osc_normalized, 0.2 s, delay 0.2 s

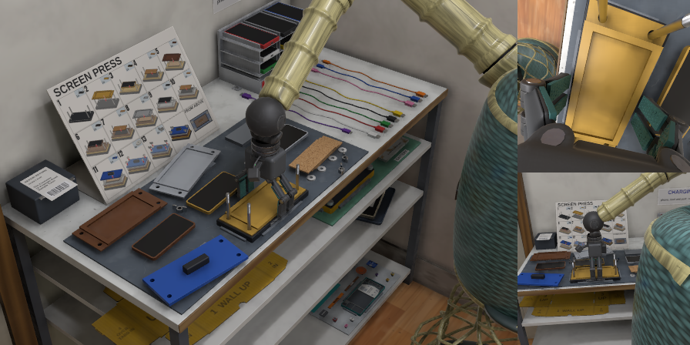R 617 102 28, 0 0 -100, 97 -25 0, 105. Base. Camera 80 1346 1107, 33 -74 -59, -91 -40 0

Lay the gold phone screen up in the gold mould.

[0.110, 0.005, 0.089, 0.000, 0.001, 0.013, -0.87, 0.000, 0.000, 0.000]
